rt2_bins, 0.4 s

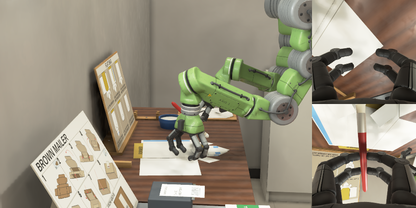R 438 78 116, 65 27 -71, -38 93 0, 8, tips 18 -13 130, 18 11 130, -18 11 130, -18 -12 130. L 425 285 51, 5 -4 -100, -78 63 -7, 44, tips 18 30 130, 18 -30 130, -18 -30 130, -18 29 130. Base. Camera 359 1881 617, 10 -97 -24, -99 -10 0

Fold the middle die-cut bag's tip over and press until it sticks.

0 106 169 122 128 128 151 255 128 128 128 128 128 128 128 128 128 128 128 128 128 128 128 128 128 128 166 128 128 128 128 128 128 128 128 128 128 128 128 128 128 128
